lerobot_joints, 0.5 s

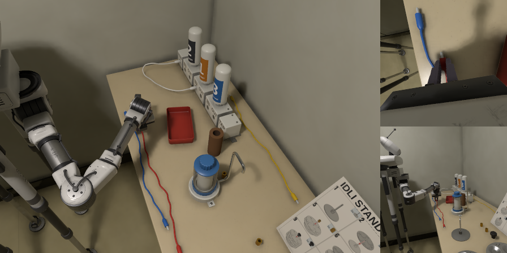R joints 81 77 -91 130 95 -82 -45, 586 -12 15, -2 38 -93, 100 6 0, 13. Torso joints 630. Base. Camera 487 -820 968, 25 59 -77, 93 -37 2
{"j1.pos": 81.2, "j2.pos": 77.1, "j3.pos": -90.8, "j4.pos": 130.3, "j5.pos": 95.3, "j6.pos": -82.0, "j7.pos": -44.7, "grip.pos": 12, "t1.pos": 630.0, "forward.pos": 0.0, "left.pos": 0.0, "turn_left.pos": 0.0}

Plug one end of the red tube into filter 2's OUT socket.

{"j1.pos": 79.5, "j2.pos": 78.7, "j3.pos": -88.7, "j4.pos": 129.7, "j5.pos": 96.5, "j6.pos": -82.1, "j7.pos": -41.0, "grip.pos": 0, "t1.pos": 629.7, "forward.pos": 0.0, "left.pos": 0.1, "turn_left.pos": 0.0}
